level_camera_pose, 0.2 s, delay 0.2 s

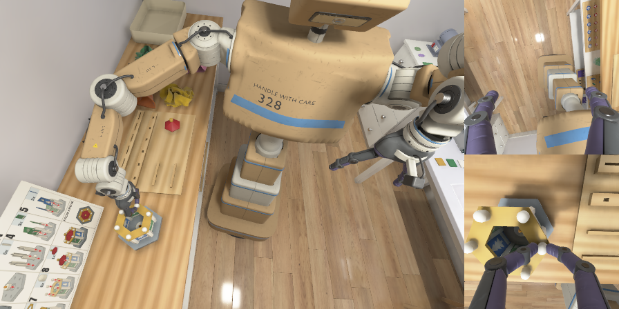R -290 840 248, 0 100 0, 7 0 100, 9, tips 0 -13 145, 0 13 146. L 349 439 216, 0 100 0, -97 0 23, 126, tips 0 75 146, 0 -74 147. Base. Camera 972, 7 86 50, 100 -8 0
R427710312500600500507500600009t500500500i500500500 L587610304500600500403500523126t500500500i500500500 B500500500

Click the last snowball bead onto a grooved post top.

R427712312500600500507500600000t500522489i500470484
